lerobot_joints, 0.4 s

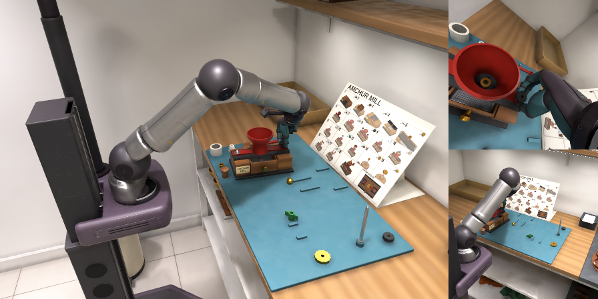R joints 21 49 40 79 9 47 -78, 607 149 106, 0 0 -100, 23 97 0, 19, tips 10 31 123, 25 65 125, 7 65 124, -10 43 56, -22 42 51. Torso joints 687. Base. Camera 113 -862 748, 22 83 -51, 96 -28 -5
{"j1.pos": 20.5, "j2.pos": 49.1, "j3.pos": 39.6, "j4.pos": 79.3, "j5.pos": 8.8, "j6.pos": 46.8, "j7.pos": -77.8, "grip.pos": 20, "thumb_x.pos": 10.1, "thumb_y.pos": 31.1, "thumb_z.pos": 123.2, "index_x.pos": 24.6, "index_y.pos": 64.9, "index_z.pos": 124.9, "middle_x.pos": 7.0, "middle_y.pos": 64.8, "middle_z.pos": 124.5, "ring_x.pos": -10.0, "ring_y.pos": 43.3, "ring_z.pos": 55.6, "little_x.pos": -21.6, "little_y.pos": 41.6, "little_z.pos": 50.9, "t1.pos": 687.3, "forward.pos": 0.0, "left.pos": 0.0, "turn_left.pos": 0.0}

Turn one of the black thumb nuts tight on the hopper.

{"j1.pos": 20.1, "j2.pos": 46.1, "j3.pos": 37.7, "j4.pos": 83.6, "j5.pos": 10.7, "j6.pos": 39.9, "j7.pos": -71.6, "grip.pos": 4, "thumb_x.pos": 24.1, "thumb_y.pos": 58.0, "thumb_z.pos": 112.2, "index_x.pos": 21.9, "index_y.pos": 52.8, "index_z.pos": 120.5, "middle_x.pos": 6.0, "middle_y.pos": 52.5, "middle_z.pos": 119.4, "ring_x.pos": -10.2, "ring_y.pos": 43.6, "ring_z.pos": 55.3, "little_x.pos": -21.2, "little_y.pos": 41.6, "little_z.pos": 51.0, "t1.pos": 687.4, "forward.pos": 0.0, "left.pos": 0.0, "turn_left.pos": 0.0}
